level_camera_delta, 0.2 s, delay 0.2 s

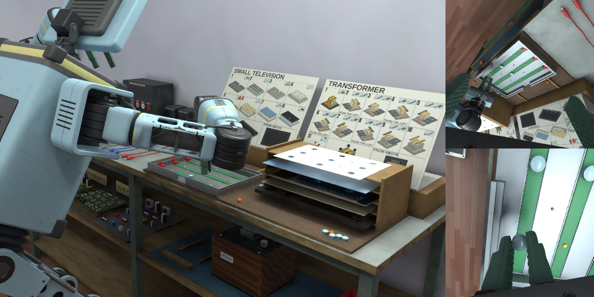R -41 486 1440, 0 100 0, 37 0 93, 16. L -415 179 1669, 44 88 -19, 24 9 97, 110. Base. Camera 1353, 1 28 96, 100 -3 0

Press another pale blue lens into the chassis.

R418510586500500500493 L500500500 B500500500
